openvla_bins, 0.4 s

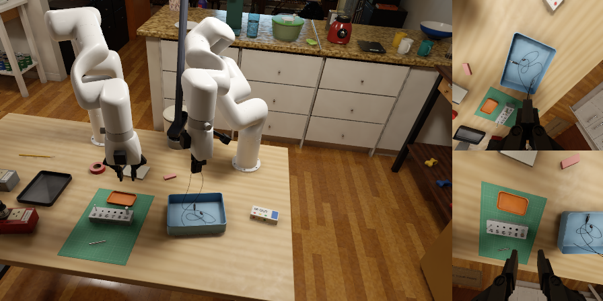R -316 71 1012, -7 79 62, 99 -2 13, 30. L -93 48 999, -12 84 53, 47 52 -71, 0. Camera 902, 6 -79 -61

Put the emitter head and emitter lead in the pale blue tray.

128 128 128 128 128 128 86 124 165 155 143 135 120 1
